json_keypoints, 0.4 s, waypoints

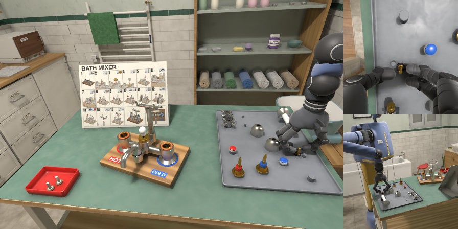R 556 -467 25, 1 0 -100, 53 85 0, 22, tips 0 -23 159, 15 21 160, -15 22 161. Base. Camera 227 148 552, 78 -31 -54, -40 -92 -6
{"arm": {"points": [555.6, -467.2, 144.6, 545.1, -485.0, 24.5, 567.6, -449.0, 24.7], "thumb": [0.0, -23.3, 158.5], "index": [15.2, 21.4, 160.3], "middle": [-15.2, 22.1, 160.6]}, "base": [0.0, 0.0, 0.000]}

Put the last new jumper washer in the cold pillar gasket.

{"arm": {"points": [556.2, -467.4, 144.0, 548.6, -480.4, 23.9, 565.4, -453.6, 24.1], "thumb": [0.0, -18.7, 158.6], "index": [15.2, 14.6, 160.3], "middle": [-15.2, 14.1, 160.6]}}
